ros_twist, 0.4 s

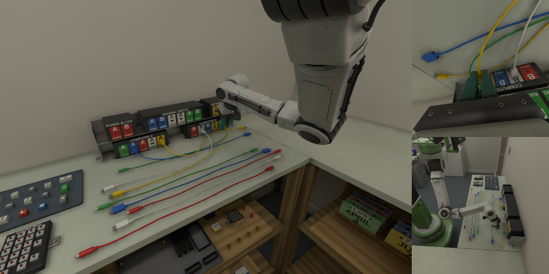R 843 -249 69, 42 -5 -91, 13 99 0, 14. Base. Camera 167 245 419, 78 -44 -45, -51 -86 -3

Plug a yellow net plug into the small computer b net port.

twist: {linear: {x: 0.077, y: 0.010, z: -0.063}, angular: {x: -0.01, y: 0.01, z: 0.26}}
gripper: {position: 0.000}
cmd_vel: {linear: {x: 0.000, y: 0.000}, angular: {z: 0.000}}
